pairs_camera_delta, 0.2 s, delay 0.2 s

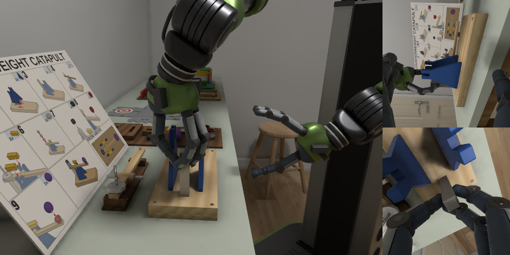R -19 57 509, 11 96 26, 89 2 -46, 0, tips 0 -9 144, 12 16 146, -12 1 144. L 151 35 638, -100 1 8, 3 95 31, 126, tips 0 75 145, 12 -74 147, -12 -74 147. Base. Camera 1069, 0 -95 -31

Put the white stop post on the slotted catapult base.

R: position x=+0 y=+0 z=+0 grip=+8 thumb thumb_x=+0 thumb_y=-4 thumb_z=+0 index index_x=+0 index_y=+5 index_z=+0 middle middle_x=+0 middle_y=+5 middle_z=+0 | L: position x=+0 y=+0 z=+0 | base forward=+0 left=+0 turn_left=+0.0
